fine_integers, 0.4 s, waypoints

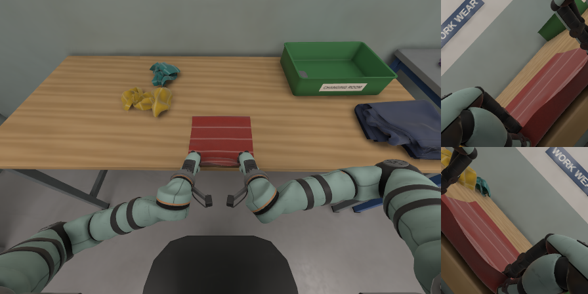R 414 -71 32, 45 6 -89, 89 11 45, 0, tips 13 31 106, 20 43 106, 2 43 108. L 414 75 31, 44 -6 -89, -89 11 -45, 0, tips 12 -31 106, 14 -43 106, 3 -43 106. Base. Head 0 48. Camera 145 0 535, 55 0 -84, 0 -100 0
41365,-7056,3163,18529,20878,5011,0,1302,3071,10642,1989,4270,10576,241,4284,10772,41392,7469,3073,-18496,20948,-5015,0,1173,-3126,10576,1402,-4334,10557,330,-4325,10647,0,0,0,-7,8390

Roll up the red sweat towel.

42254,-7128,4091,19938,22570,2520,0,1463,5506,9735,1589,2870,9976,399,3267,10218,42203,7472,4042,-20010,22563,-2517,60,1452,-5312,9768,1663,-2910,10048,349,-3565,10233,27,-15,-2,-19,8389
